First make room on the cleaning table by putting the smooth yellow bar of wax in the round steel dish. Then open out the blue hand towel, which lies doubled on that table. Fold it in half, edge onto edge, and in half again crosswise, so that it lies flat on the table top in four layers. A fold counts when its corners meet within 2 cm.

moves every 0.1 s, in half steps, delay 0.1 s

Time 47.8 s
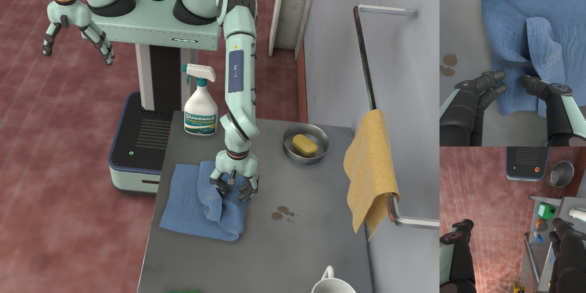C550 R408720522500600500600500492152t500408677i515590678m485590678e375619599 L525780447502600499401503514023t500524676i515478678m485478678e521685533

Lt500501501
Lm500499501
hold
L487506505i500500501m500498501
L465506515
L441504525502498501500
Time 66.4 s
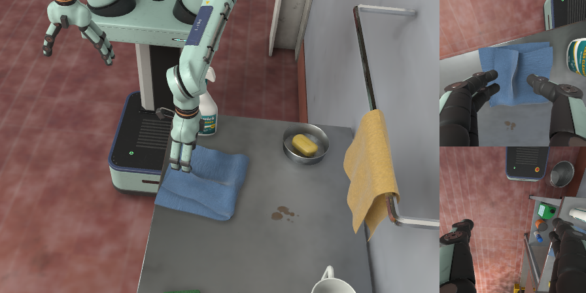C550 R408720522500600500600500492152t500408677i515590678m485590678e375619599 L490756460500600500526500597056t500540677i515461678m485461678e514661541

L477578508497496501500
L480576507496496500500e505524489
L487564505e507522490
L494550504497498501500e504520491
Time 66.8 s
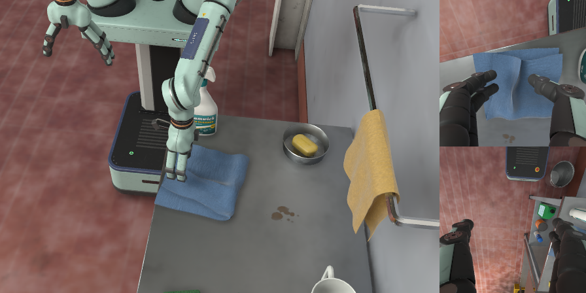C550 R408720522500600500600500492152t500408677i515590678m485590678e375619599 L486771461500600498523502597061t500543677i515459678m485459678e514667539

L500542500e501518492
L500538500
L500522500
hold
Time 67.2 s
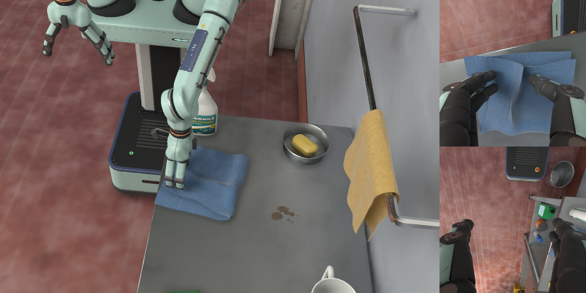C550 R408720522500600500600500492152t500408677i515590678m485590678e375619599 L486779461500600497523503597061t500543677i515459678m485459678e514670537

L500500500
hold
hold
Lt500501500
hold
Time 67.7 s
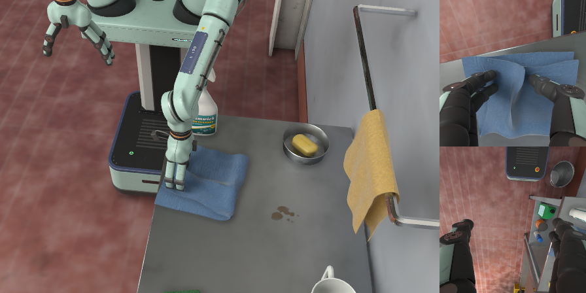C550 R408720522500600500600500492152t500408677i515590678m485590678e375619599 L486779461500600497523503597062t500543677i515458678m485459678e514670537

Lt500504500i500496500m500496500
L500502496t500509500i500492500m500493500
L499504493t500514500i500487500m500490500
L499504493t500514499i500487500m500491500
L498504495t500512499i500489499m500492500
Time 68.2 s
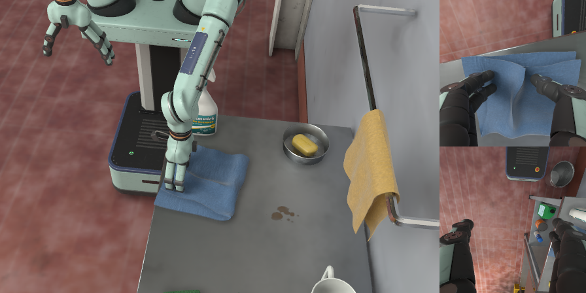C550 R408720522500600500600500492152t500408677i515590678m485590678e375619599 L485780460500600497523503597077t500551677i515450678m485452678e513671537

L500504496m500494500
L500504496t500505500i500495500m500495500
L498502495t500497501i500502501m500503500
L498502495t500488501i500509501m500509500
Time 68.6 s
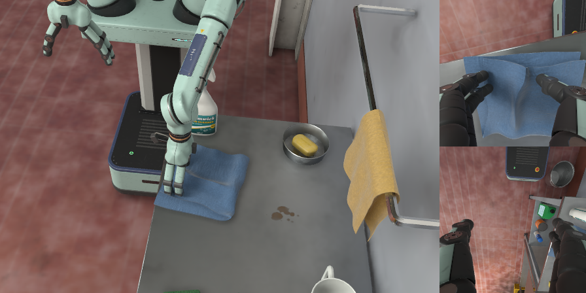C550 R408720522500600500600500492152t500408677i515590678m485590678e375619599 L485780459500600497523503597092t500559676i515442677m485446678e513672536

L500502496499502502500t500479499i500517500m500515499
Lt500474497i500520498m500519498
Lt500481497
L500504500500500500500t500490499i500511499m500511499
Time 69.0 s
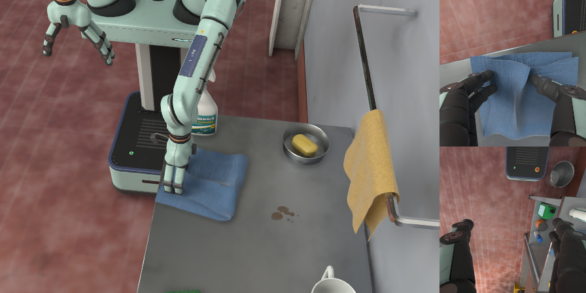C550 R408720522500600500600500492152t500408677i515590678m485590678e375619599 L485780458499600497523503597054t500538675i515459677m485462677e513673536

Li500507500m500507500
Lt500499502i500504501m500504501
Lt500500502
hold
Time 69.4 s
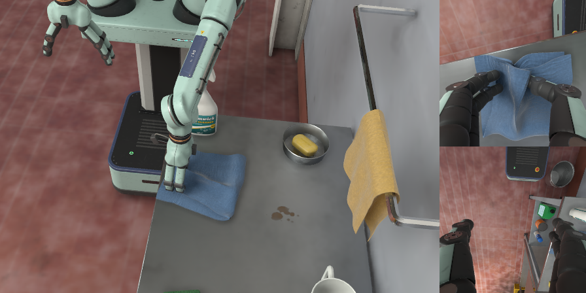C550 R408720522500600500600500492152t500408677i515590678m485590678e375619599 L485780458499600497523503597042t500532676i515466677m485469677e513673536

hold
L500500500t500501500
Lt500508501i500493501m500493501
L499502502t500523502i500480502m500478502
Lt500531501i500471501m500468501
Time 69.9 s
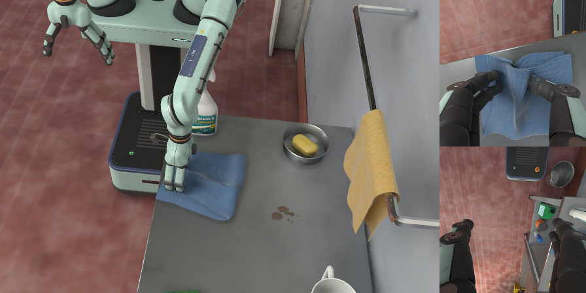C550 R408720522500600500600500492152t500408677i515590678m485590678e375619599 L485780458499600497523503597055t500540677i515460679m485463678e513673536

Lt500529499i500473499m500470499
Lt500522498i500479498m500477498
Lt500515498i500486498m500484498
Lt500510498i500491498m500490498
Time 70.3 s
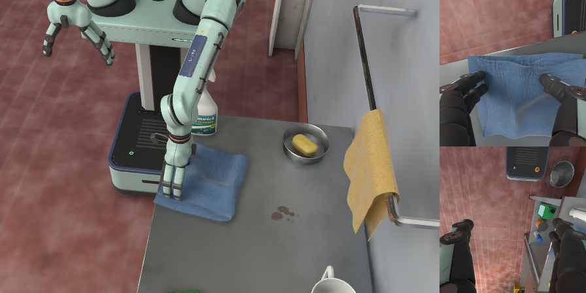C550 R408720522500600500600500492152t500408677i515590678m485590678e375619599 L485780458499600498523503597114t500569676i515432678m485431678e513673536

Lt500506499m500499500
Lt500502500i500503501m500505501
Lt500495501m500504501
Lt500484502i500510502m500508502
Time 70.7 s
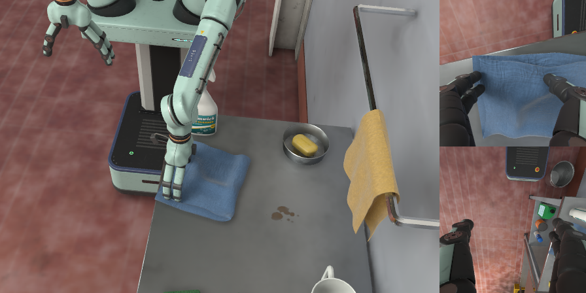C550 R408720522500600500600500492152t500408677i515590678m485590678e375619599 L485780459499600498523503597120t500573675i515430678m485431678e513673536

L500498500t500474501i500515501m500514501
Lt500466499i500522501m500522501
L501500498t500472498i500519500m500520500
Lt500485498
